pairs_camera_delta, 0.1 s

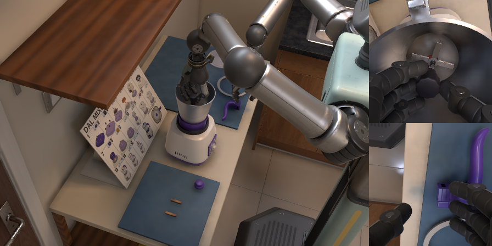R 255 -111 1742, -5 67 74, -99 -12 5, 41, tips 0 -30 145, 23 29 147, 0 29 147, -23 29 146. L 33 -95 1450, -5 67 74, 74 52 -42, 22, tips 0 18 144, 23 -12 144, 0 -22 147, -23 -12 145. Base. Camera 1291, 5 -67 -74

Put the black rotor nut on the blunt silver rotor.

R: position x=+0 y=+0 z=+0 rotation rx=+0.1 ry=+0.0 rz=+0.0 grip=+1 thumb thumb_x=+0 thumb_y=-1 thumb_z=+0 index index_x=+0 index_y=+0 index_z=+0 middle middle_x=+0 middle_y=+0 middle_z=+0 ring ring_x=+0 ring_y=+0 ring_z=+0 | L: position x=+1 y=+4 z=+3 grip=-15 thumb thumb_x=+0 thumb_y=-7 thumb_z=-2 index index_x=+0 index_y=+0 index_z=+0 middle middle_x=+0 middle_y=+12 middle_z=-4 ring ring_x=+0 ring_y=+0 ring_z=+0 | base forward=+0 left=+0 turn_left=+0.0
